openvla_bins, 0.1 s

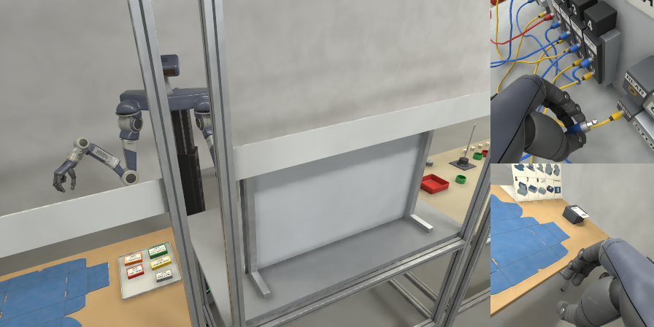R -871 122 1575, 11 98 16, -64 19 -74, 28, tips 15 25 124, 24 68 125, 6 68 125, -10 40 66, -21 39 59. L 140 177 1490, -3 99 10, -96 0 -28, 9, tips 15 -33 125, 25 -56 126, 6 -58 125, -10 -43 56, -22 -42 51. Base. Camera 1917, -5 -88 -48

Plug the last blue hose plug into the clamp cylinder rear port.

128 128 128 128 128 128 73 128 128 128 128 128 128 128 128 128 128 128 128 128 128 128 136 136 122 126 118 126 0 128 128 128 128 128 128 128 128 128 128 128 128 128 128 128 128 128 128
